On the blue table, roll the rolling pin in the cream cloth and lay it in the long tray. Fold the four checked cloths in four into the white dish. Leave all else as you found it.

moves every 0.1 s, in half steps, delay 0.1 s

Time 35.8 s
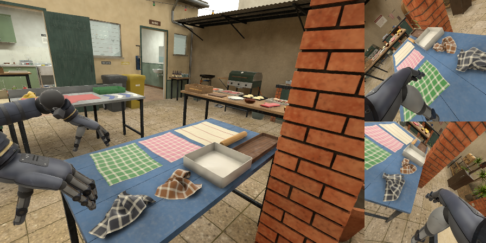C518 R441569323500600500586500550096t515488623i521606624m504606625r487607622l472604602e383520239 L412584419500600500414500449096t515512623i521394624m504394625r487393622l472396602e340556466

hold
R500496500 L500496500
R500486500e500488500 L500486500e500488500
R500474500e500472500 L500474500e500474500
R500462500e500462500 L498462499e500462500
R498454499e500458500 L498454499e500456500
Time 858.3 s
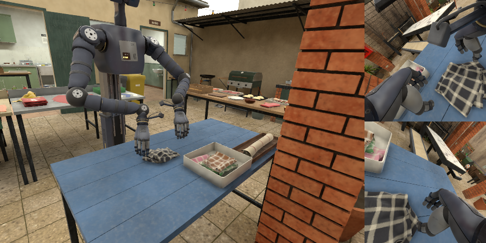C518 R457614466500600500516500401044t515517625i521576625m504576625r487577622l472578609e380545464 L498601495498599490473509596044t515483624i521424625m504424625r487423622l472421609e506532599

L499500502
hold
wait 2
R501502498t500506500i500492500m500495500r500494500l500493500
R498504499i500490500l500490500
R498508499499502502500t500506500i500495500m500495500r500494500l500496500
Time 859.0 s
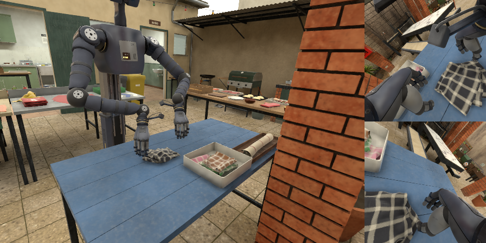C518 R457615466500600500514500401035t515521625i521570625m504572625r487572622l472572610e380545464 L498601495497599490474509596044t515483624i521424625m504424625r487423622l472421609e506532600

R496514498t500505500i500496500m500495500r500495500l500497500
R496518498t500505500m500495500r500496500
R497522501500502500500t500508498i499495499m500498499
R497524501t500502500i500499500m500499500
R499524502i500501500
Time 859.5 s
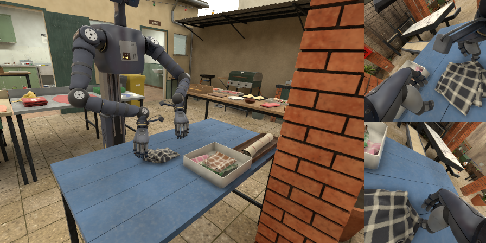C518 R456619466499600499513499401021t515529624i521565625m504567625r487567622l472569610e380547467 L498601495497599490474509596044t515483624i521424625m504424625r487423622l472421609e506532600

R501520503
R501516503t500499500
R502510501e506498500
R502506501e505498498
hold
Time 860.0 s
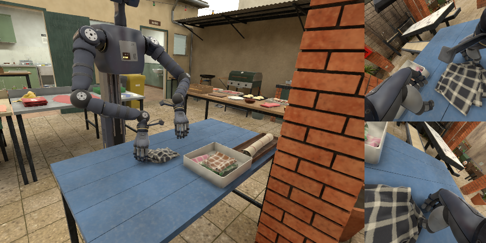C518 R456624466499600499513499401024t515527624i521566625m504567625r487567622l472569610e382547468 L498601495497599490474509596044t515483624i521424625m504424625r487423622l472421609e506532600

hold
hold
hold
R500504500
R500510500
R500512500
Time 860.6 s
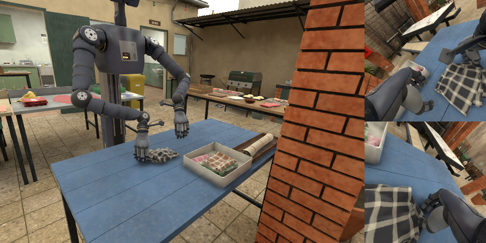C518 R457625466499600499513499401024t515527624i521566625m504567625r487567622l472569610e382548468 L498601495497599490474509596044t515483624i521424625m504424625r487423622l472421609e506532600

R500512500
R498510499
R496506498
hold
hold
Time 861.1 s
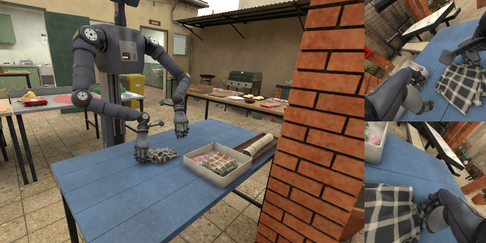C518 R457625466500600500513500401023t514528624i521566625m504567625r487567622l472569610e382548468 L498601495497599490474509596044t515483624i521424625m504424625r487423622l472421609e506532600

Rt502499501
R498504499
hold
Rt501498500
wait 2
R498504499498500499500t501503500i500497500m500496500r500495500l501495500
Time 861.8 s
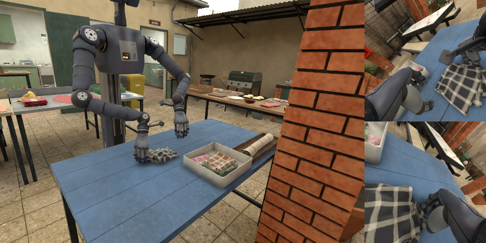C518 R457625466499600500513500401024t515527624i521566625m504567625r487567622l472569610e382548468 L498601495497599490474509596044t515483624i521424625m504424625r487423622l472421609e506532600

R497504501496500498500i500496500m500495500r500494500l501494500
R497504501494500500500t500504500i500496500m500495500r500494500l500494500
Rt500504500i500496500m500495500r500494500l500494500
R499506497t500504500i500496500m500495500r500494500l500494500
Rt500504500i500496500m500495500r500494500l500494500
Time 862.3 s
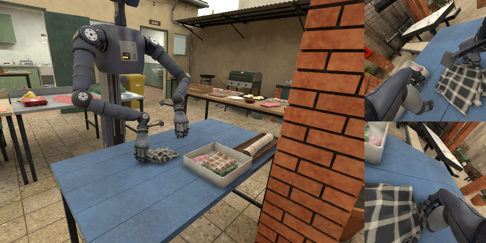C518 R457625467500600497513497401013t514531624i521560625m504559625r487557622l472560610e382548469 L498601495497599490474509596044t515483624i521424625m504424625r487423622l472421609e506532600

Rt501505500i500496500m500495500r500494500l500494500
Rt501505500i500495500m500495500r500494500l500494500
Rt501505500i500495500m500495500r500494499l500494499
Rt501506500i500494500m500495500r500495499l500495499
R497506497t501507500i500494500m500495500
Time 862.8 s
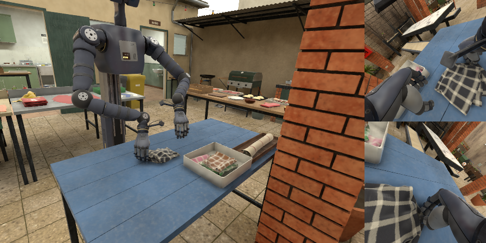C518 R457625467500600497513497401003t514535625i521555626m504551626r487548621l472550609e382548469 L498601495497599490474509596044t515483624i521424625m504424625r487423622l472421609e506532600

R497506497t501502500i500493499m500495500
Rt500505499i500497499m500499500
Rt502521493i499489496m500495497
Rt504535484i498483492m501491495
Rt506544476i497477488m501488493
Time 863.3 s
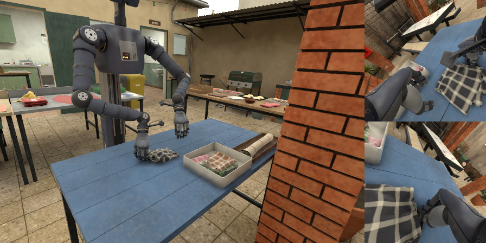C518 R457625467500600497513497401000t515539625i521550625m504548626r487547621l472549609e382548469 L498601495497599490474509596044t515483624i521424625m504424625r487423622l472421609e506532600

hold
R496506498
hold
hold
R495502496
R492498492499498502500
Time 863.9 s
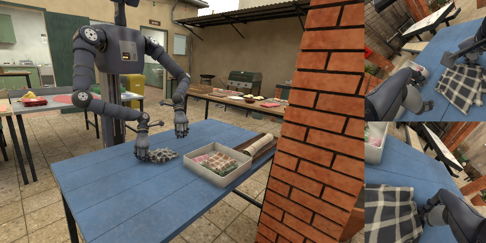C518 R456625466500600497513497401000t515541625i521551626m506549626r487547621l472549609e382548469 L498601495497599490474509596044t515483624i521424625m504424625r487423622l472421609e506532600

R490492487498496499500
R487484484498494499500
R483476480500492500500
R482470475498490499500
R484468471498488499500
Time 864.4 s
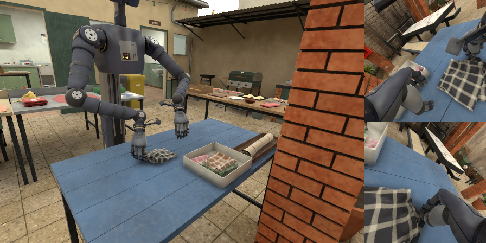C518 R453620461501600495519495402000t515541625i521551626m506549626r487547621l472549609e376545463 L498601495497599490474509596044t515483624i521424625m504424625r487423622l472421609e506532600

R486466472498488499500
R489464474498490499500
R490464476498490499500
R492462477498488499500e481470468
R494460478500488500500
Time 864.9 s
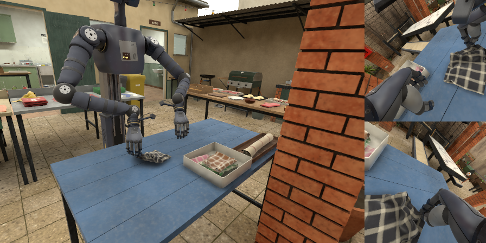C518 R449609454502600494531493405000t515541625i521551626m506549626r487547621l472549609e369538455 L498601495497599490474509596044t515483624i521424625m504424625r487423622l472421609e506532600

R497460477500490500500
R496462479498490499500
R499466482498490499500
R501472487500492500500
R501480492
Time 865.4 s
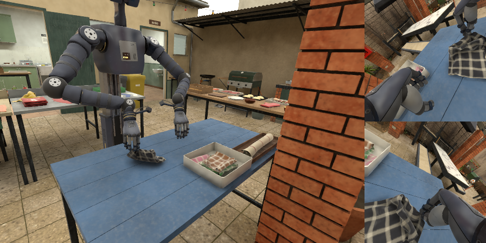C518 R449600449503600493538493408000t515541625i521551626m506549626r487547621l472549609e364531450 L498601495497599490474509596044t515483624i521424625m504424625r487423622l472421609e506532600

R500490496500498500500
R501496498
hold
hold
hold
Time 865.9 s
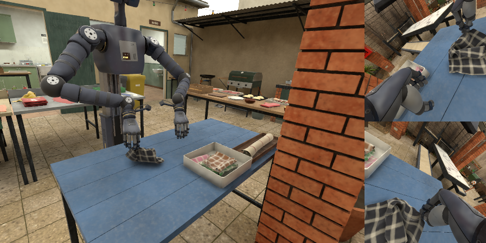C518 R449599449503600494539493408000t515541625i521551626m506549626r487547621l472549609e364531449 L498601495497599490474509596044t515483624i521424625m504424625r487423622l472421609e506532600

hold
hold
hold
hold
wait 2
R502494501497498501500 L502498501
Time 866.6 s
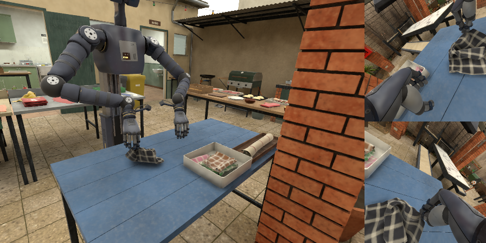C518 R449599449503600494539493408000t515541625i521551626m506549626r487547621l472549609e364531449 L498601495497599490474509596044t515483624i521424625m504424625r487423622l472421609e506532600

R504488502497496501500 L502496501499498502500
R506478502499494502500 L503494503498498504500
R507466503498492504500 L503494503497496507500
R513454505496490505500 L506490502496494509500
R517446507496488505500e515480485 L505486504497492512500
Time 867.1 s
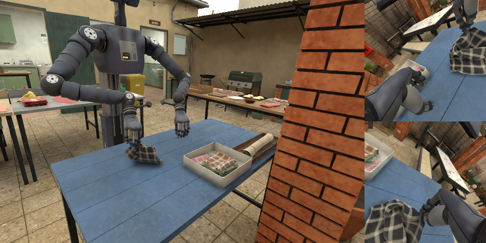C518 R451591449501600491545492411000t515541625i521551626m506549626r487547621l472549609e365529447 L499599496493599488470509595044t515483624i521424625m504424625r487423622l472421609e507531601

R517440507496486505500e516478483 L505484504496492514500
R515440506495486507500e515480485 L506486502495492513500
R517442507495486507500e519484486 L502486501495492513500
R517442507493488506500e521484487 L500484500494492515500
R517442507493488506500 L503482499493490517500
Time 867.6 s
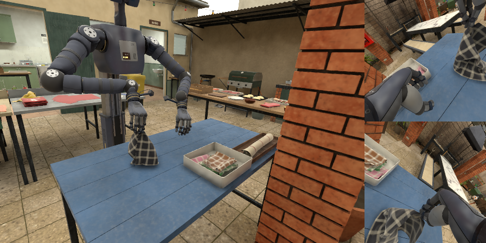C518 R456575451497599486557490418000t515541625i521551626m506549626r487547621l472549609e370523443 L500595496481597482462509592044t515483624i521424625m504424625r487423622l472421609e508530604

R519440506495488507500 L501482498491490516500
R518440508495490507500 L499484497491490516500
R517440507493490506500 L500484496490490518500
R514442508493488506500 L499482493492490518500
R510442507493488506500 L499484493493490517500
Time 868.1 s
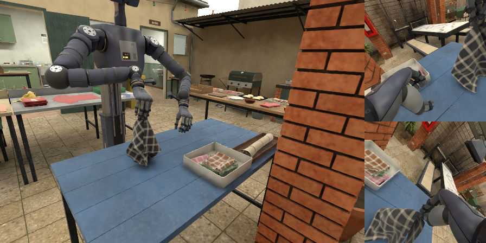C518 R460558453493598480566490425000t515541624i521551626m506549626r487547621l472549609e377519440 L499590494468591473451509587044t515483624i521424625m504424625r487423622l472421609e507530607

R508440506493490506500e525476487 L499486493489490515500
R508440508493490506500e529474488 L498488495489490517500
R507440509493490506500e528476490 L496488494489490517500
R506438507493492506500 L496488494487488516500
R505438504492492508500 L494490493487490516500
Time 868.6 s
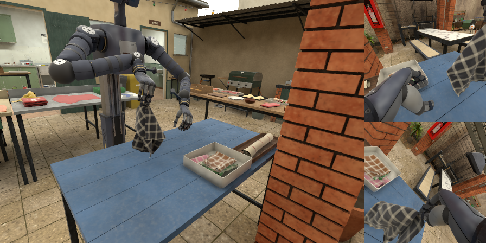C518 R462541454489596472573489432000t515542624i521551626m506549626r487547621l472549609e385513437 L498586492458581459441510580044t515483624i521424625m504424625r487423622l472421609e505533610

R504442506492492508500 L493490491487490516500
R505450504495492507500 L493492491489492515500
R503460503496494505500 L494494493493494512500
R502474501 L497496497495494507500
R500484500497498501500 L498500499497496503500
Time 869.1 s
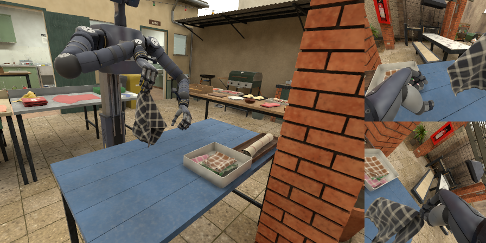C518 R463529455486593467577489438000t516542624i521551626m506549626r487547621l472549609e391508436 L496583490452571449435509575044t515483624i521424625m504424625r487423622l472421609e502536611

L498500499
hold
hold
hold
hold
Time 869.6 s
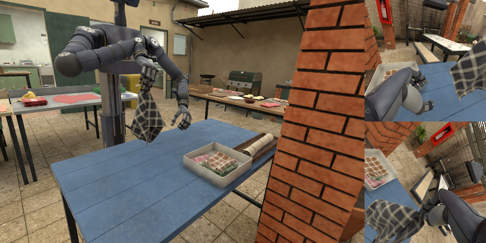C518 R463528455486593466578489438000t516542624i521551626m506549626r487547621l472549609e391507436 L496583489452571449434509575044t515483624i521424625m504424625r487423622l472421609e501536611

hold
hold
hold
hold
hold
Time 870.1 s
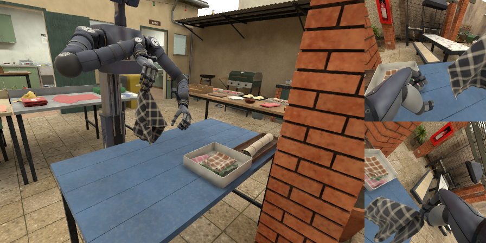C518 R463528455486593466578489438000t516542624i521551626m506549626r487547621l472549609e391507436 L496583489452571449434509575044t515483624i521424625m504424625r487423622l472421609e501536611

hold
hold
hold
hold
hold
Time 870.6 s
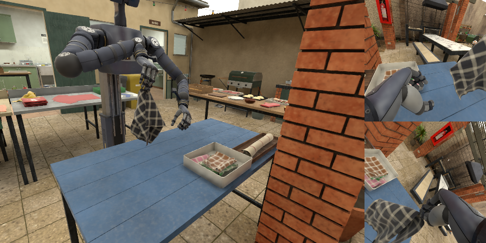C518 R463528455486593466578489438000t516542624i521551626m506549626r487547621l472549609e391507436 L496583489452571449434509575044t515483624i521424625m504424625r487423622l472421609e501536611

hold
hold
hold
hold
hold
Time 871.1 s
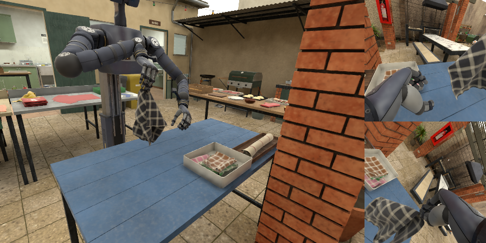C518 R463528455486593466578489438000t516542624i521551626m506549626r487547621l472549609e391507436 L496583489452571449434509575044t515483624i521424625m504424625r487423622l472421609e501536611

hold
hold
hold
hold
hold
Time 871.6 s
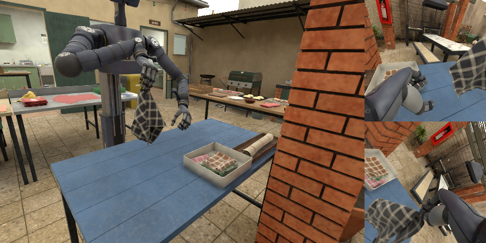C518 R463528455486593466578489438000t516542624i521551626m506549626r487547621l472549609e391507436 L496583489452571449434509575044t515483624i521424625m504424625r487423622l472421609e501536611

hold
hold
hold
hold
hold
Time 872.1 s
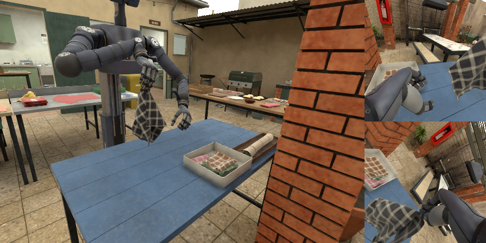C518 R463528455486593466578489438000t516542624i521551626m506549626r487547621l472549609e391507436 L496583489452571449434509575044t515483624i521424625m504424625r487423622l472421609e501536611

hold
hold
hold
hold
hold
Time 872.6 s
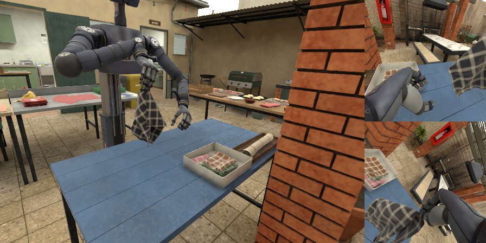C518 R463528455486593466578489438000t516542624i521551626m506549626r487547621l472549609e391507436 L496583489452571449434509575044t515483624i521424625m504424625r487423622l472421609e501536611

hold
hold
hold
hold
hold
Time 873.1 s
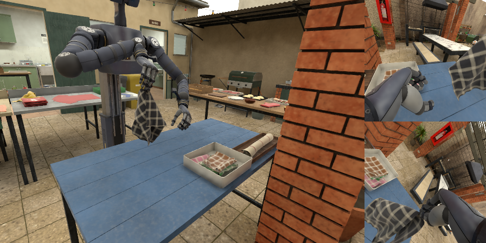C518 R463528455486593466578489438000t516542624i521551626m506549626r487547621l472549609e391507436 L496583489452571449434509575044t515483624i521424625m504424625r487423622l472421609e501536611

hold
hold
hold
hold
hold
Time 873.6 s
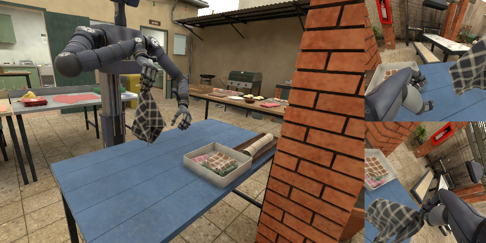C518 R463528455486593466578489438000t516542624i521551626m506549626r487547621l472549609e391507436 L496583489452571449434509575044t515483624i521424625m504424625r487423622l472421609e501536611

hold
hold
hold
hold
hold
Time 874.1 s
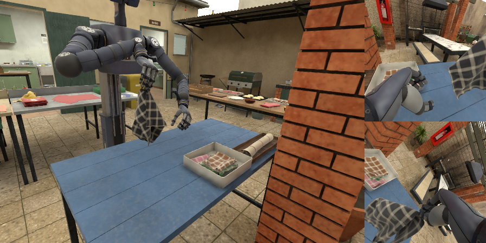C518 R463528455486593466578489438000t516542624i521551626m506549626r487547621l472549609e391507436 L496583489452571449434509575044t515483624i521424625m504424625r487423622l472421609e501536611

Le507492499
Le519480495
Le529470493
Le531466489
Le529468488
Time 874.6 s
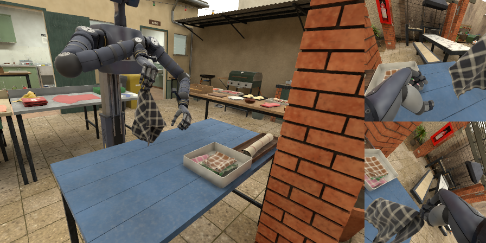C518 R463528455486593466578489438000t516542624i521551626m506549626r487547621l472549609e391507436 L496583489452571449434509575044t515483624i521424625m504424625r487423622l472421609e507530610

Le524470489
Le523472488
L500498500e521474487
Le518476488
Li500499500e516476487
